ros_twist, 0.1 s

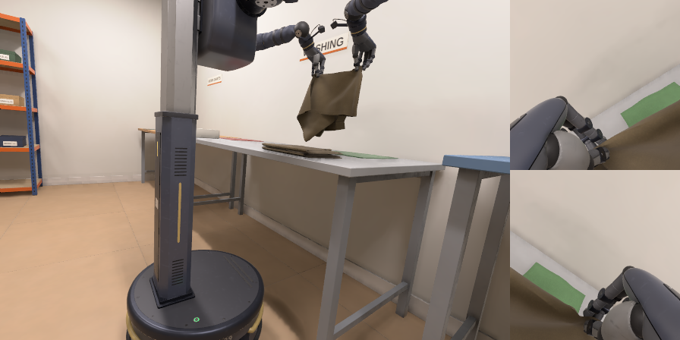R 613 -157 1184, 10 8 -99, 99 8 11, 0, tips 13 36 125, 21 50 125, 5 52 126, -13 48 122, -28 49 109. L 597 53 1185, 11 -6 -99, -99 -7 -11, 0, tips 18 -37 125, 22 -52 126, 5 -51 125, -13 -47 122, -27 -49 110. Base. Camera -327 -851 879, 54 83 -16, 84 -53 8

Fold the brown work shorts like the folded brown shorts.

right_twist: {linear: {x: 0.000, y: 0.000, z: 0.000}, angular: {x: 0.00, y: 0.00, z: 0.00}}
right_gripper: {position: 0.000}
right_thumb: {thumb_x: 0.000, thumb_y: 0.000, thumb_z: 0.000}
right_index: {index_x: 0.000, index_y: 0.000, index_z: 0.000}
right_middle: {middle_x: 0.000, middle_y: 0.000, middle_z: 0.000}
right_ring: {ring_x: 0.000, ring_y: 0.000, ring_z: 0.000}
right_little: {little_x: 0.000, little_y: 0.000, little_z: 0.000}
left_twist: {linear: {x: 0.000, y: 0.000, z: 0.000}, angular: {x: 0.00, y: 0.00, z: 0.00}}
left_gripper: {position: 0.000}
left_thumb: {thumb_x: 0.000, thumb_y: 0.000, thumb_z: 0.000}
left_index: {index_x: 0.000, index_y: 0.000, index_z: 0.000}
left_middle: {middle_x: 0.000, middle_y: 0.000, middle_z: 0.000}
left_ring: {ring_x: 0.000, ring_y: 0.000, ring_z: 0.000}
left_little: {little_x: 0.000, little_y: 0.000, little_z: 0.000}
cmd_vel: {linear: {x: 0.000, y: 0.000}, angular: {z: 0.36}}
